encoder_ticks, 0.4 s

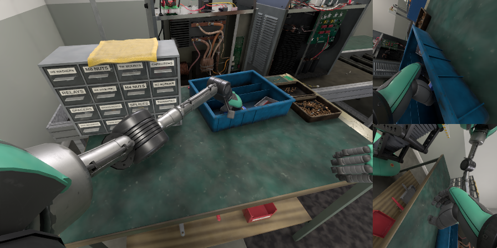R joints 44 50 -34 88 -75 87 65, 487 -210 128, 41 33 -85, -62 79 1, 29, tips 15 25 124, 21 68 125, 4 69 125, -12 69 121, -27 71 109. L joints 61 9 -38 40 37 -50 -39, 713 157 30, 26 32 -91, -70 72 6, 31, tips 15 -25 124, 21 -72 125, 4 -69 125, -12 -72 122, -28 -71 109. Torso joints 360. Camera 88 38 513, 66 34 -66, 45 -89 -1
2545,2618,1667,3053,1200,3039,2793,29,15,25,124,21,68,125,4,69,125,-12,69,121,-27,71,109,2738,2153,1614,2500,2467,1477,1602,31,15,-25,124,21,-72,125,4,-69,125,-12,-72,122,-28,-71,109,360

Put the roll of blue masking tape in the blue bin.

2545,2619,1667,3054,1200,3039,2793,29,15,24,124,21,68,125,4,69,125,-12,69,122,-28,71,109,2739,2159,1615,2519,2465,1460,1609,31,15,-24,125,21,-72,126,4,-69,125,-12,-70,122,-28,-71,109,360
